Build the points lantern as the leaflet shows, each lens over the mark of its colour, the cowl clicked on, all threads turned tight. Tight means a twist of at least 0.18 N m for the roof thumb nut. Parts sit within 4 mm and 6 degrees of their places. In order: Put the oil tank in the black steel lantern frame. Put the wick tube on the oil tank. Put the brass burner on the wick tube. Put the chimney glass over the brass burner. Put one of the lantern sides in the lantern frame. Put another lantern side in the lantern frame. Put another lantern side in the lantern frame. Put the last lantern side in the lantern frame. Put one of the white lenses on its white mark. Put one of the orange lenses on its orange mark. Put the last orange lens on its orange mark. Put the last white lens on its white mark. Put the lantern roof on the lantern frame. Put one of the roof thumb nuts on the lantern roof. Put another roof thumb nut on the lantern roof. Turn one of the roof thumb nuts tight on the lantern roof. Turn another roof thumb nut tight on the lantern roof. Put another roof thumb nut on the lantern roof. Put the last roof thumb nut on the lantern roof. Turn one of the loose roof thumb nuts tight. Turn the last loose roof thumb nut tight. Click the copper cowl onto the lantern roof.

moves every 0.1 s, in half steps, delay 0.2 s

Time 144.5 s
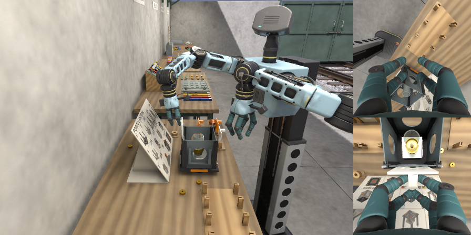C523 R497613499519598500498500400012t519487630i519516630m481505630r481495630e525548565 L557596439500600500418500443022t519519631i519481631m481481631r481519631e618561398

R503514503500500492500
R503512503
R503506503499500496500
hold
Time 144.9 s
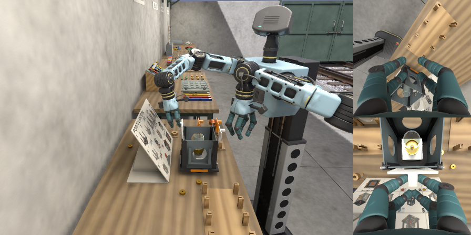C523 R497615499523597500498501400012t519487631i519516630m481505630r481495630e525550564 L557596439500600500418500443022t519519631i519481631m481481631r481519631e618561398

R503500503
hold
hold
R503520503
R503542503
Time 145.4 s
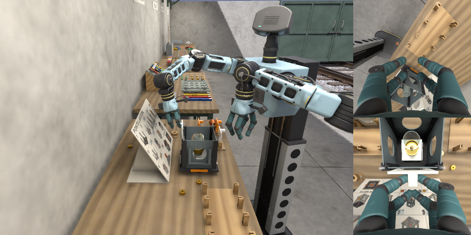C523 R497616499524597500498500400012t519487631i519516630m481505630r481495630e524551564 L557596439500600500418500443022t519519631i519481631m481481631r481519631e618561398

R503562503
R503570503
R503566503
R503560503
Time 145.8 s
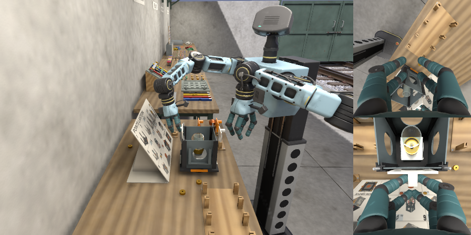C523 R498623499525597500498500400012t519487631i519516630m481505630r481495630e524554564 L557596439500600500418500443022t519519631i519481631m481481631r481519631e618561398

R503544503500500500500
R503532503
hold
hold
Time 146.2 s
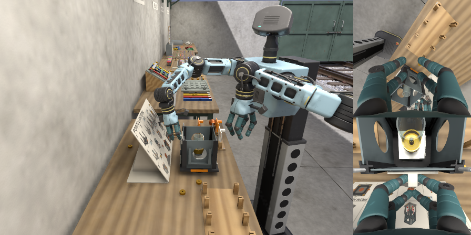C523 R498633499525597500498500400012t519487631i519516630m481505630r481495630e524559562 L557596439500600500418500443022t519519631i519481631m481481631r481519631e618561398

R503500503
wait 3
Rt500507497i500488495m500489494r500511494
R503498503t500501500i500501500m500499500r500499500
Rt500498500i500502500m500502500r500498500
R503496503t500496500i500504500m500504500r500496500
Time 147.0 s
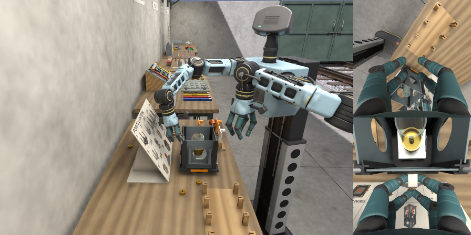C523 R498634499525597500498501400012t519487631i519516630m481505630r481495630e524561562 L557596439500600500418500443022t519519631i519481631m481481631r481519631e618561398

Rt500489500i500510500m500515500r500486500
R500494503t500486500i500514500m500518500r500483500
Rt500492500i500508500
R501492501i500500501m500509500r500492500
